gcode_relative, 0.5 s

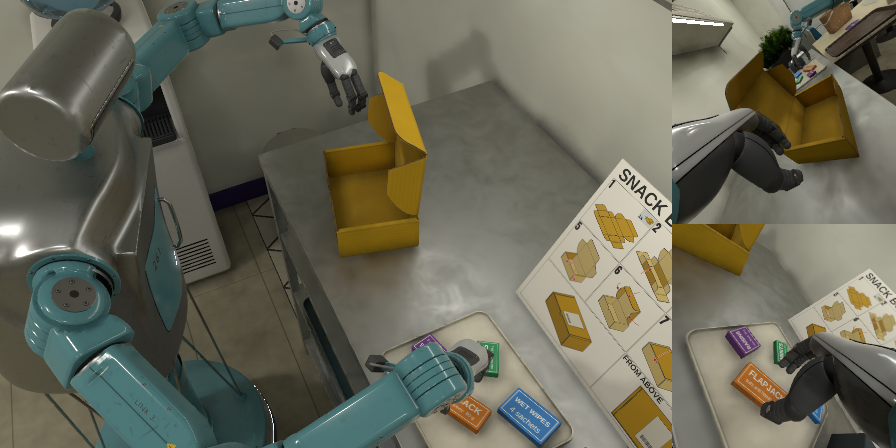R 613 -318 909, 0 0 -100, 74 67 0, 58, tips 15 10 124, 21 83 126, 4 83 125. L 529 315 992, 9 -15 -99, -53 83 -17, 35, tips 15 -22 124, 21 -72 125, 4 -72 126. Base. Camera 446 -764 1788, 2 68 -73, 99 -12 -8

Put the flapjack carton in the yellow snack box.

T1 G91 G1 X0.3 Y0.7 Z-27.4 A0.0 B0.0 C0.0 S57.6
T2 G91 G1 X0.0 Y0.0 Z0.0 A0.0 B0.0 C0.0 S34.8
